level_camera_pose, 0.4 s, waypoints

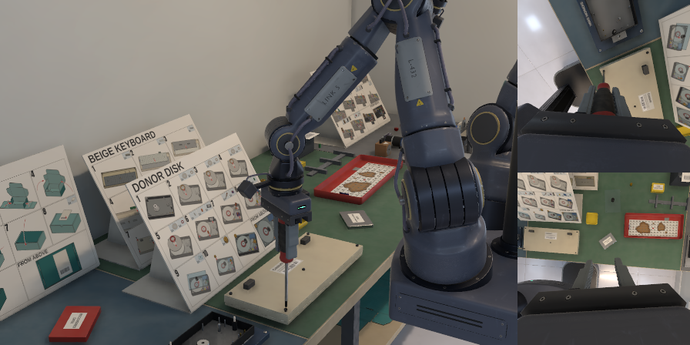R 344 291 1617, -36 92 16, 40 -1 92, 38. L 40 582 1177, 0 100 0, -49 0 87, 29. Base. Camera 754, -1 34 94, 100 2 0
R586573654464592516540499592038 L510645544500600500451500587029 B500500500

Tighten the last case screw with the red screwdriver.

L510646544500600501402500520000
